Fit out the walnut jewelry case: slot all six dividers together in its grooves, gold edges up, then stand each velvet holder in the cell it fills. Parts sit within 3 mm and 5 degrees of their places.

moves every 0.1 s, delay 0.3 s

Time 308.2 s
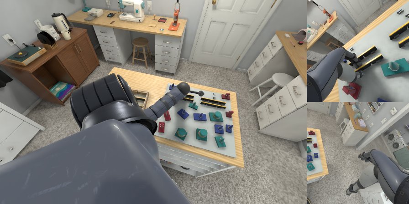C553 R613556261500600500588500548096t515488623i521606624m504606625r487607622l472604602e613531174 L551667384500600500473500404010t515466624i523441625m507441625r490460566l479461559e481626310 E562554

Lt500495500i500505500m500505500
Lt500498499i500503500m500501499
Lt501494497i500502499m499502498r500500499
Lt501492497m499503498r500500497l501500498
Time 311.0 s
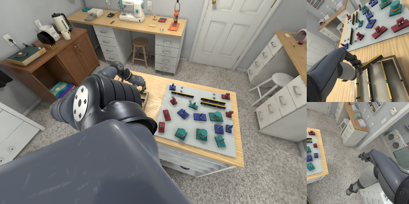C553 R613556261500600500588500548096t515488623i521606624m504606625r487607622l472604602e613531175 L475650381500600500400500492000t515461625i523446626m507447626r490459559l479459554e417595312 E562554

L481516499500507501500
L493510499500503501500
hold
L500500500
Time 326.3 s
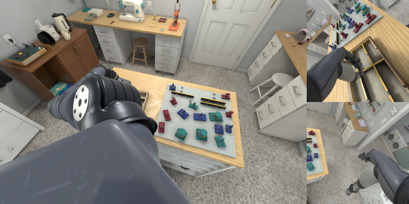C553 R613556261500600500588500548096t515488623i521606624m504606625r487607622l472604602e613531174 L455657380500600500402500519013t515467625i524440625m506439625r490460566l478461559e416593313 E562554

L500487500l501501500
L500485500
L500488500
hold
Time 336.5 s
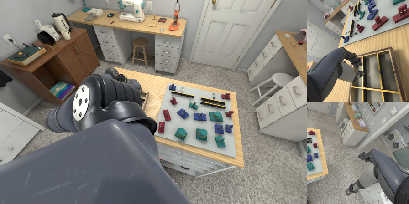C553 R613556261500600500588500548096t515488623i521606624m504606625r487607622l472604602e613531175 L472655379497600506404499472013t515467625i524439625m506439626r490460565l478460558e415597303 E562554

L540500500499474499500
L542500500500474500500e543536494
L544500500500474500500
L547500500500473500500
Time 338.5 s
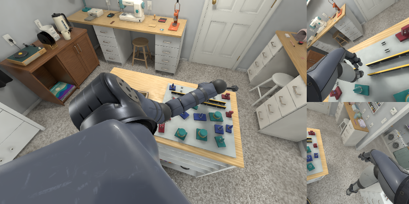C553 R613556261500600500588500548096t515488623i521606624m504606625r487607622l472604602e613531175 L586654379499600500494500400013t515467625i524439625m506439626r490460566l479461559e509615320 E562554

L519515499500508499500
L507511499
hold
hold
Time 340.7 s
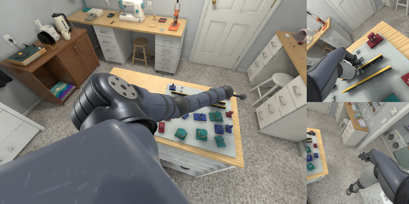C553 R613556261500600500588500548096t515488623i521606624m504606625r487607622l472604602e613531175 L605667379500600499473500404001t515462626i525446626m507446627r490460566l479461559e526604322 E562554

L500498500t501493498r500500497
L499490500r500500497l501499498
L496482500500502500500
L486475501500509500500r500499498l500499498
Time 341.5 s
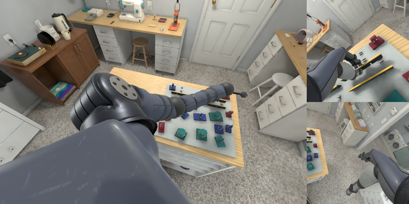C553 R613556261500600500588500548096t515488623i521606624m504606625r487607622l472604602e613531175 L602660379500600500467500406000t515460625i523445626m506445625r490460561l479460555e520607323 E562554

L456488500499527500500
L455491500500527500500
L453493500500526500500
L451495500499526500500
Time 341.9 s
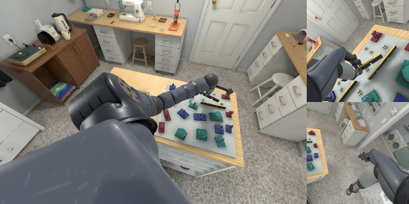C553 R613556261500600500588500548096t515488623i521606624m504606625r487607622l472604602e613531174 L586651379500600500437500423000t515460625i523445626m506445625r490459560l479459554e497614330 E562554

L449496501499526500500
L445497501499526500500
L442499500499526500500
L441500501499524500500e449472504
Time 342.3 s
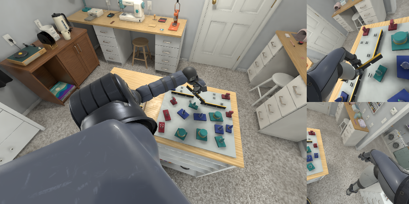C553 R613556261500600500588500548096t515488623i521606624m504606625r487607622l472604602e613531174 L566648378499600500412500453000t515460625i523445626m506445625r490459560l479459554e471610337 E562554

L440500501499522500500e455475498
L439500501499520500500e460479492
L439500501500518500500e464484488
L439501501500515500500
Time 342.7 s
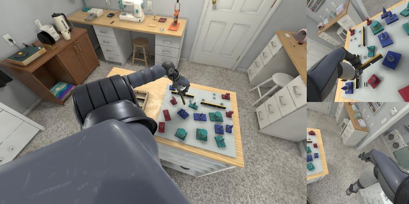C553 R613556261500600500588500548096t515488623i521606624m504606625r487607622l472604602e613531174 L541647378499600500401499490000t515460625i523445626m506445625r490459560l479459554e447598341 E562554

L439501501499512500500
L438501501499508501500
L438502501500505501500
L438505501i499504498m500503499r500499499
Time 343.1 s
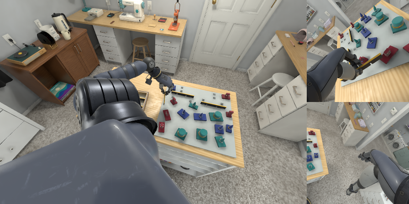C553 R613556261500600500588500548096t515488623i521606624m504606625r487607622l472604602e613531174 L515647378500600501402500517000t515460625i523445626m506445625r490459560l479459554e431591336 E562554

L439508501499499501500
L444513500499496501500
L451518500500494501500
L467520500500495501500
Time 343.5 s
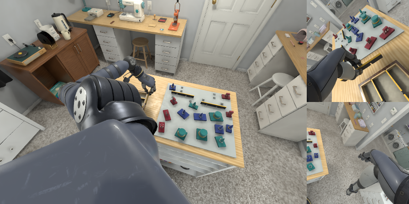C553 R613556261500600500588500548096t515488623i521606624m504606625r487607622l472604602e613530174 L489647378500600501404500526000t515460625i523445625m506445625r490459560l479459554e420589325 E562554

L482518501
L493511501500499500500
L499503500500499500500
hold
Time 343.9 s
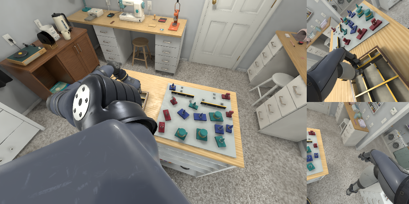C553 R613556261500600500588500548096t515488623i521606624m504606625r487607622l472604602e613530175 L469654377500600500402500520000t515460625i523445625m506445626r490458559l479459554e416591316 E562554

hold
hold
hold
L499501500501502498500
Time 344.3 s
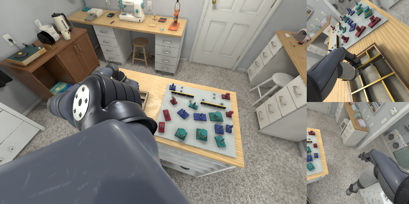C553 R613556261500600500588500548096t515488623i521606624m504606625r487607622l472604602e613530174 L467657377500600500402500519000t515460625i523445625m506445626r490458559l479459554e416591315 E562554

L499502499501503496500
L499506499500502496500
L499508499
L499506500500500500500
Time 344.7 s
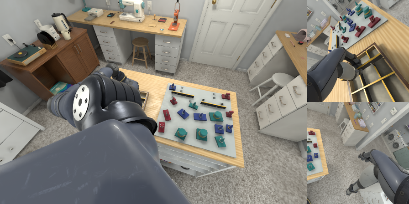C553 R613556261500600500588500548096t515488623i521606624m504606625r487607622l472604602e613530174 L467657377501600501402501520000t515460625i523445625m506445626r490458559l479459554e416592315 E562554

L500502500
Le499497501
hold
L500500500
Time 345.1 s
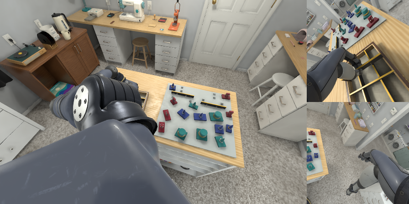C553 R613556261500600500588500548096t515488623i521606624m504606625r487607622l472604602e613530174 L467660377504600501403504522000t515460625i523445625m506445626r490458559l479459554e417593314 E562554

Lt500494498i500503499m500504498
L501501500
L501502500501499500500
L500502500
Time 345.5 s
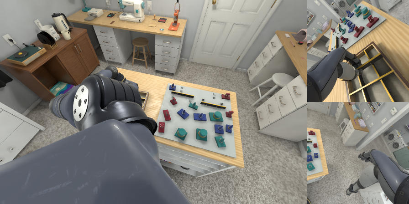C553 R613556261500600500588500548096t515488623i521606624m504606625r487607622l472604602e613531175 L467660377504600501403504522000t515460625i523445625m506445626r490458559l479459554e417593315 E562554

L500502500
L500502500
L500503500
L500504500
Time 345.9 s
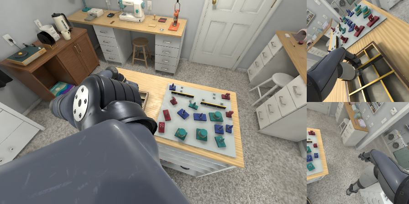C553 R613556261500600500588500548096t515488623i521606624m504606625r487607622l472604602e613531174 L467661377504600502402504521000t515460625i524445625m506445625r490458559l479459554e417593314 E562554

L500504500
hold
hold
hold
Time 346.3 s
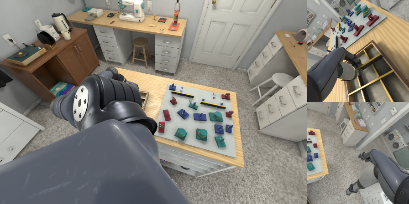C553 R613556261500600500588500548096t515488623i521606624m504606625r487607622l472604602e613531174 L467662377504600502402504521000t515460625i524445625m506445625r490458559l479459554e417594314 E562554

L499500498
L499501497500499500500
hold
L500501499
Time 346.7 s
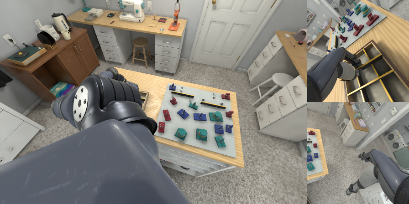C553 R613556261500600500588500548096t515488623i521606624m504606625r487607622l472604602e613531174 L467663377504600502402504521000t515461625i524445625m506446625r490458559l479459554e418594314 E562554

L500502499
hold
L499501499
hold
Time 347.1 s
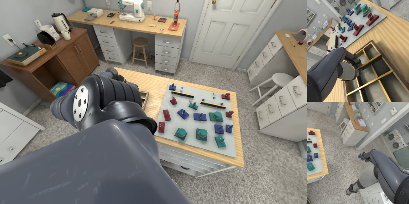C553 R613556261500600500588500548096t515488623i521606624m504606625r487607622l472604602e613531174 L467663377504600502402504520000t514461625i524445625m506445625r490458559l479459554e417594313 E562554

hold
L500500499
L500502500
L501505500500501501500t502493499
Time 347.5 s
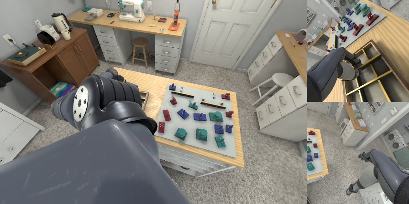C553 R613556261500600500588500548096t515488623i521606624m504606625r487607622l472604602e613531174 L467664377504600502402504520000t514461624i524445625m506445625r490458559l479459554e418595313 E562554

L501506500
L500505500
L500505499
L500505499
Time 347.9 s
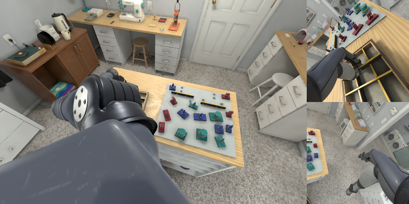C553 R613556261500600500588500548096t515488623i521606624m504606625r487607622l472604602e613531174 L467665377504600502402503521000t514461625i524445625m506445625r490458559l479459554e418595314 E562554

L500505500
L500503500
hold
hold
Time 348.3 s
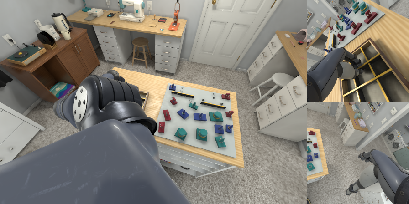C553 R613556261500600500588500548096t515488623i521606624m504606625r487607622l472604602e613531174 L467667377503600502402503521000t514461625i524445625m506445625r490458559l479459554e419596314 E562554

Lt501495498i500502499m500502499
Lt500499500i500501500m500501500
L500500500t500501500i500499500m500499500
L500498500t500502500i500497500m500497500
L500491500t500503500i500496500m500496500
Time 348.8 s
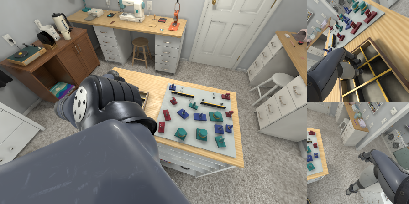C553 R613556261500600500588500548096t515488623i521606624m504606625r487607622l472604602e613531175 L467668377503600502402503521000t515461625i524445625m506446625r490458559l479459554e419596314 E562554

L500480500t500507500i500494500m500494500r500500501l500500501
L500466500t500506499i500496500m500496500r500501503l500501502
L500454500t500503499i500499500r500501505l500501504
L500449500r500501505
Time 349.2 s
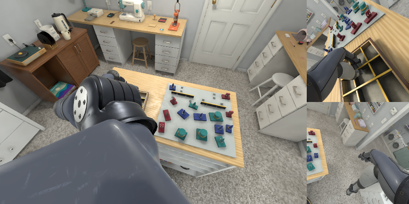C553 R613556261500600500588500548096t515488623i521606624m504606625r487607622l472604602e613531174 L467666377503600502402503521005t514463625i524443625m506443625r490458559l479459554e419595314 E562554

L501451499r500501503l501501503e493491497
L501462500r500500502l500500502e497497498
L500474500
L500487500t501500500i500499500l500500501
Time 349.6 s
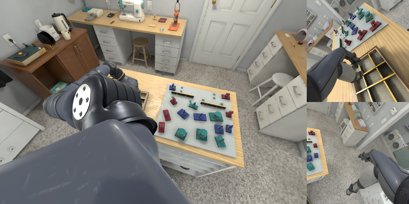C553 R613556261500600500588500548096t515488623i521606624m504606625r487607622l472604602e613531175 L467648377503600502402503521013t514468625i524439625m506439625r490459564l478460557e413589313 E562554

hold
hold
hold
L500500500 B500500495
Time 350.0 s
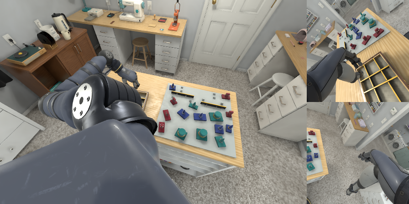C553 R613556261500600500588500548096t515488623i521606624m504606625r487607622l472604602e613531175 L467636377503600502402503521013t515468624i524440625m506439625r490459566l478461559e412587313 E562554

B500500486
B500500476
B500500466
R501500498 B500500457
L502499500 B500500449
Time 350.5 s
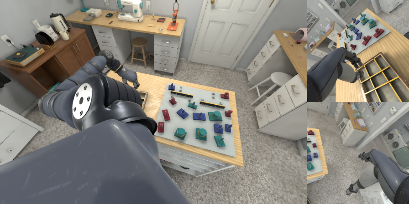C553 R613556261500600500588500548096t515488623i521606624m504606625r487607622l472604602e613531174 L467636377503600502402503521014t515468625i524439625m506439625r490459566l479461559e413587312 E562554

B500500442
R500500499 B500500436
B500500430
L500500499 B500500426
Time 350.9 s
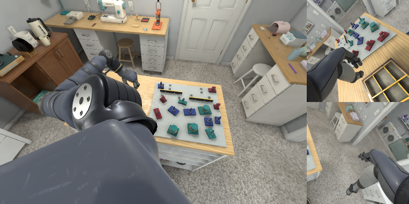C553 R613556261500600500588500548096t515488623i521606624m504606625r487607622l472604602e613531174 L467636377503600502402503521014t515468625i524439625m506439625r490459566l479461559e412587313 E562554

L501500499 B500500423
R500500499 B500500421
R500500499 B500500420
B500500420
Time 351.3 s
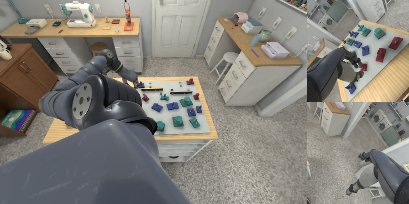C553 R613556261500600500588500548096t515488623i521606624m504606625r487607622l472604602e613531174 L468636377503600502402503521014t515468625i524439625m506439625r490459566l479461559e412587313 E562554

B500500422
B500500424
B500500429
B500500434
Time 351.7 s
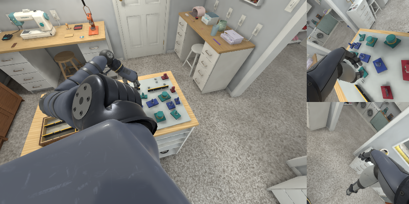C553 R613556261500600500588500548096t515488623i521606624m504606625r487607622l472604602e613531174 L468636377503600502402503521014t515468625i524439625m506439625r490459566l479461559e412588313 E562554

L499500500 B500500441
B500500448
R499500501 B500500456
L499500500 B500500464
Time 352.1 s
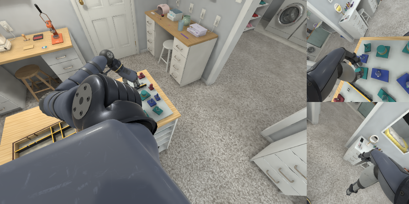C553 R613556261500600500588500548096t515488623i521606624m504606625r487607622l472604602e613531174 L468636377503600502402503521014t515468625i524439625m506439625r490459566l479461559e412588313 E562554

B500500473
L499500500 B501500483
R499500501 L498500500
R500500502 B507500499
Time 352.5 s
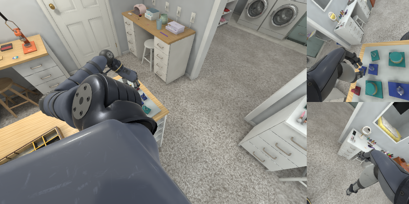C553 R613556261500600500588500548096t515488623i521606624m504606625r487607622l472604602e613531174 L468636377503600502402503521014t515468625i524439625m506439625r490459566l479461559e412587313 E562554

B519500500
B533500500
B545500500
R508503503 B554500499
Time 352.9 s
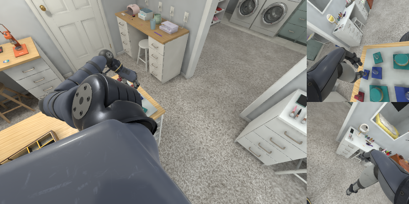C553 R613556261500600500588500548096t515488623i521606624m504606625r487607622l472604602e613531175 L467635377503600502402503521014t515468625i524439625m506439625r490459566l479461559e413588313 E562554

B559500499
B559500499
B556500500
B549500500
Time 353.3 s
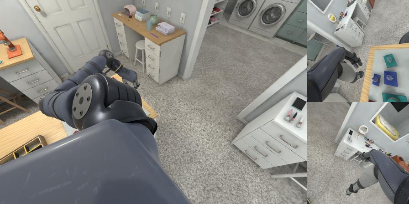C553 R613556261500600500588500548096t515488623i521606624m504606625r487607622l472604602e613531175 L467636377503600502402503521014t515468625i524439625m506439625r490459566l479461559e413588313 E562554

B539500500
B527500500
B513500500
B502500503
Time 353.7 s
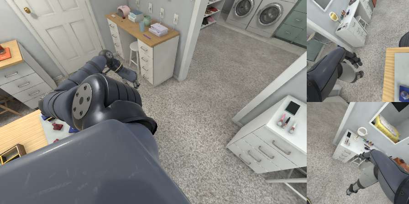C553 R613556261500600500588500548096t515488623i521606624m504606625r487607622l472604602e612530174 L467636377503600501402503521014t515468625i524439625m506439625r490459566l479461559e412587312 E562554

B498500512
B499500523
L499500500 B500500533
R503502504 B500500541
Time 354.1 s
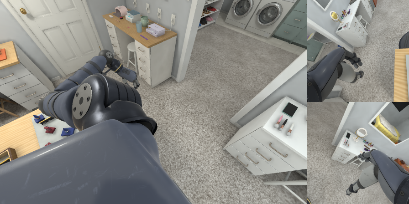C554 R612556261500600500588500548096t515488623i521606624m504606625r487607622l472604602e612530174 L467636376503600501402502521014t515468625i524439625m506439625r490459566l479461559e411587312 E562554

L501501501500499500500 B500500550
B501500557
L497500499 B500500564
R498499500 B500500569
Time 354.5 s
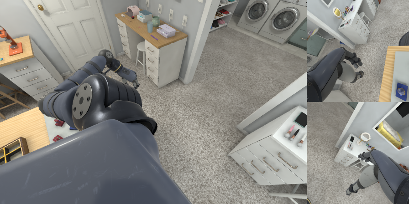C553 R612556262500600500588500548096t515488623i521606624m504606625r487607622l472604602e613531175 L467635377503600502402503521014t515468625i524439625m506439625r490459566l479461559e412587313 E562554

B500500574
L500500500 B500500577
B500500579
B500500580
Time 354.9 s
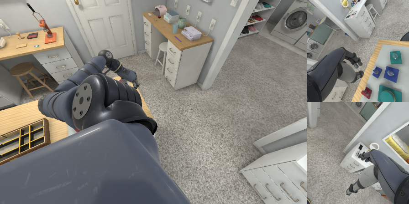C553 R613556262500600500588500548096t515488623i521606624m504606625r487607622l472604602e613531175 L467636377503600502402503520014t515468625i524439625m506439625r490459566l479461559e412588312 E562554

B500500580
B500500578
B500500575
B500500571
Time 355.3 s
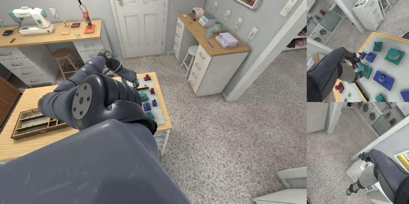C553 R612556262500600500588500548096t515488623i521606624m504606625r487607622l472604602e613530175 L466636377503600502402503520014t515468625i524439625m506439625r490459566l479461559e412588312 E562554

B500500566
B500500559
B500500552
L501500500 B500500544
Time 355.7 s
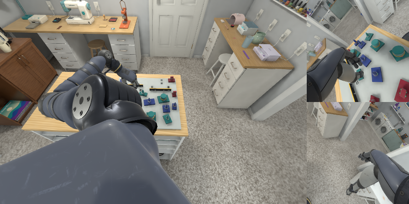C553 R612556262500600500588500548096t515488623i521606624m504606625r487607622l472604602e613530175 L466636376503600502402503520014t515468625i524439625m506439625r490459566l479461559e412588312 E562554

B500500535
R501500499 B500500525
R501500498 L501499499 B500500516
L502499499
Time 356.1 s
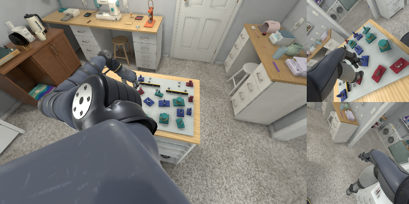C553 R613556262500600500588500548096t515488623i521606624m504606625r487607622l472604602e613530175 L467636377504600502402503520014t515468625i524439625m506439625r490459566l479461559e412588312 E562554

hold
hold
hold
hold
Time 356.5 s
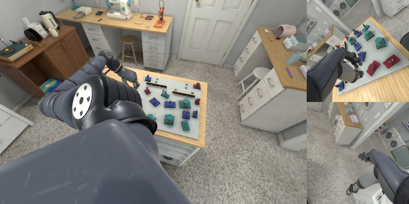C553 R613556261500600500588500548096t515488623i521606624m504606625r487607622l472604602e613531175 L467636377503600502402503520014t515468625i524439625m506439625r490459566l479461559e412588312 E562554

hold
R500502500 L500502500
R500509500e500509500 L500509500e500509500
R500517500e500518500 L500517500e500518500
